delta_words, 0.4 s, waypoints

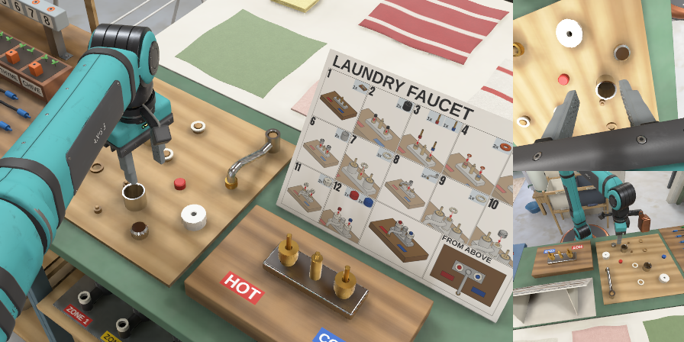R -185 742 721, 1 100 0, -65 0 -76, 52. Camera 873, 0 72 69, 100 0 0

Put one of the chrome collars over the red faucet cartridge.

R left 36 down 42 away 23 ccw 5
